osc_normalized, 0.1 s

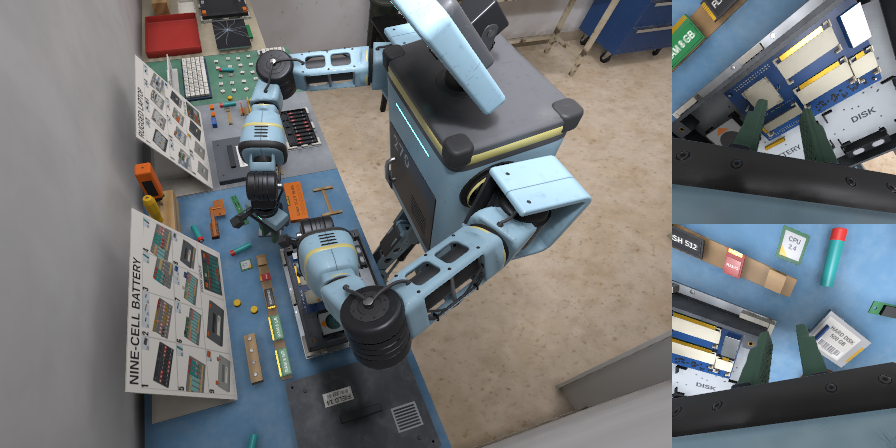R 437 -71 91, 0 0 -100, 59 -81 0, 28. L 346 93 90, 0 0 -100, -74 -67 0, 38. Base. Camera 475 556 988, -21 -55 -81, -96 29 5

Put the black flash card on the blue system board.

[0.060, -0.046, 0.004, -0.013, 0.001, 0.130, 0.48, 0.148, -0.003, 0.006, 0.004, 0.000, -0.203, 0.31, 0.000, 0.000, 0.000]
